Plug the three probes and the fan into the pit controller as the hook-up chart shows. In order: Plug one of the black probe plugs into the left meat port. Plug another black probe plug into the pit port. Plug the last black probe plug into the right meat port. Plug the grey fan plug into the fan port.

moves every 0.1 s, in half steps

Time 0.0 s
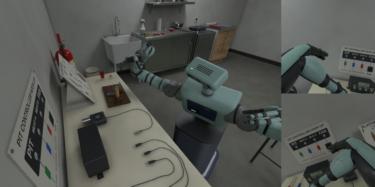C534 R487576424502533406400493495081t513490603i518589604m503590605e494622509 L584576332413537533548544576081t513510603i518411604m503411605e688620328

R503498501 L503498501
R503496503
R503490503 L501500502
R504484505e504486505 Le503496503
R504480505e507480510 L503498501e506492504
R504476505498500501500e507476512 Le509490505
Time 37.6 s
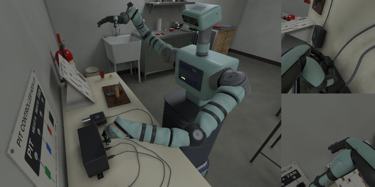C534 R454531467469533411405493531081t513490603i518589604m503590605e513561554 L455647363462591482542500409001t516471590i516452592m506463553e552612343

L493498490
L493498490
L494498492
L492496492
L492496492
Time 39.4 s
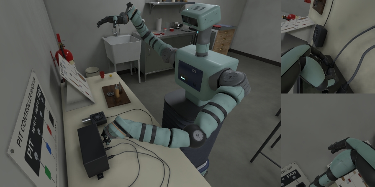C534 R453531466469534411405494531081t513490603i518589604m503590605e513562554 L456645363462590482542500409005t517474590i516449592m506463553e553612342

L551470526t498504500i499494499m500500505
L564476531501500502500m500500506
L576484539499500503500t498501500i499499500m500500505e549524472
L582492543499500503500m500500504
L585498544499500503500
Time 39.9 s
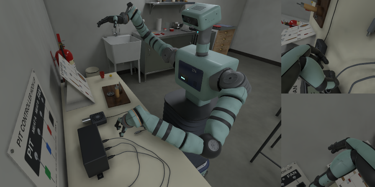C534 R454531466469533411405493531081t513490603i518589604m503590605e513562554 L474640372459589480543500410012t515478590i515443592m506463560e565616333

L581506541499500503500m500500502
L574512540501500502500
L565514535
L554518529500500500500
L540522522
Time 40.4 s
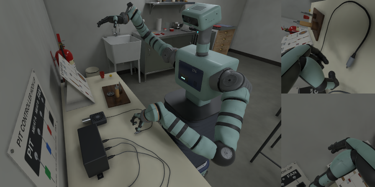C534 R454531466469533411405493531081t513490603i518589604m503590605e513562554 L492644383457588479543500410012t515478590i514443592m506463562e577622330

L527522512
L516514506
L507506501
hold
hold
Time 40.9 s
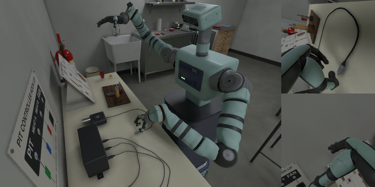C534 R454531466469533411405493531081t513490603i518589604m503590605e513561554 L495648384458588479543500410012t515478590i514443592m506463562e580625330

L502512499e506516508
L504528498500498500500
L504530498
L502526499t500498500i500503500
L503520501t500495500i500505500
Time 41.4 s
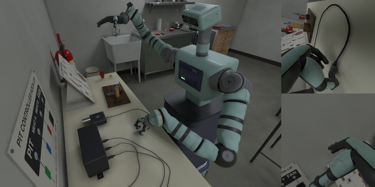C534 R454531466469533411405493531081t513490603i518589604m503590605e513562554 L495654384458588479544500410012t515478590i514443592m506463562e582629333

L503514501
Li501505500
L504502498500498500500i501505500
Lt500499500
Lt500498500i500504500
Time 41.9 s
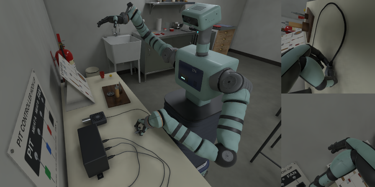C534 R454531466469533411405493531081t513490603i518589604m503590605e513561554 L495656385458588479545500411004t514473590i515450591m506463562e582630333

Lt500502500i500500501
Lt500499499i500502499m500500499
Lt501497498i501504498m500500497
Lt501494497i501506497
Lm500500497
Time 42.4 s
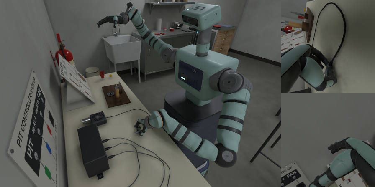C534 R453531466469533411405494531081t513490603i518589604m503590605e513561554 L495656384458588479545500411002t515472589i516451590m506463560e583630333

Lt501494498i501506498m500500497
L502498499
L501488497m500500497
L497476497t500493498i501507498
L486466497t501496498i501505498m500500497
